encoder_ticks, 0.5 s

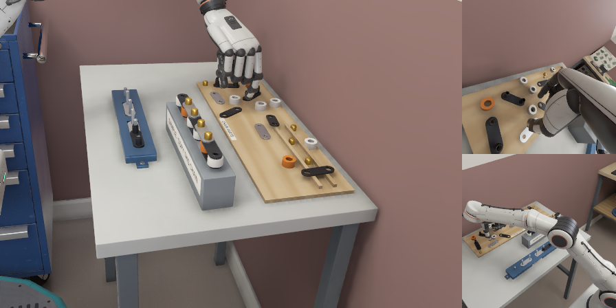R joints -25 41 59 -66 95 63, 756 174 904, 0 -1 -100, 50 -87 0, 41, tips 21 23 176, 22 110 178, 9 62 106, -14 57 94, -30 55 84. Torso joints 364. Base. Camera 373 -928 1392, 28 81 -51, 96 -28 8
1768,2510,2721,1292,3129,2767,41,21,23,176,22,110,178,9,62,106,-14,57,94,-30,55,84,364,0,0,2048

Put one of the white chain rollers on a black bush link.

1767,2510,2726,1293,3124,2772,22,21,36,177,22,97,178,8,62,106,-15,57,94,-30,55,84,364,0,0,2048
